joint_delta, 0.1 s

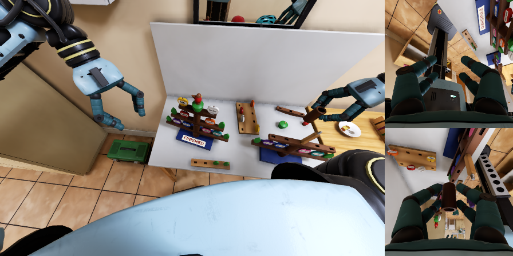R joints 82 118 -80 98 -58 96 -8, 268 -517 305, 9 46 -88, -99 15 -2, 26, tips 19 -21 131, 19 21 131, -19 22 131, -19 -22 131. L joints 92 42 -70 108 -56 105 15, 343 97 390, -37 -20 -91, 48 -88 0, 43, tips 19 29 131, 19 -30 131, -19 -30 131, -19 29 131. Torso joints 779. Base. Head -14 60. Camera 117 -18 662, 48 -12 -87, -24 -97 0

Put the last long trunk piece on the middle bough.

R497529523484498581403499t500500500i500500500m500494499r500506498 L500499500499500500500501i500500500m500501500r500500500 B500500500
